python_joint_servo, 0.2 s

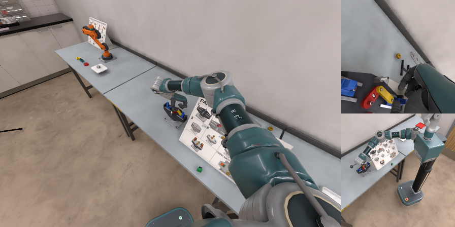R joints 83 25 -113 55 -107 97 -70, 598 -275 924, -36 -4 -93, 13 -99 -1, 12, tips 17 28 106, 17 65 108, 7 44 74, -10 40 66, -21 39 60. Torso joints 797. Base. Camera 128 -32 1515, 60 -23 -76, -36 -93 0
arm.servo_j([1.441, 0.430, -1.974, 0.961, -1.862, 1.690, -1.227])
arm.gripper.move(0.012)
arm.move_thumb(0.017, 0.028, 0.106)
arm.move_index(0.017, 0.065, 0.108)
arm.move_middle(0.007, 0.044, 0.074)
arm.move_ring(-0.010, 0.040, 0.066)
arm.move_little(-0.021, 0.039, 0.060)
torso.move(0.797)
base.move(0.000, 0.000, 0.000)

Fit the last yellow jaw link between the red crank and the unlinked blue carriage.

arm.servo_j([1.496, 0.458, -1.965, 1.015, -1.849, 1.740, -1.232])
arm.gripper.move(0.011)
arm.move_thumb(0.017, 0.028, 0.107)
arm.move_index(0.018, 0.065, 0.108)
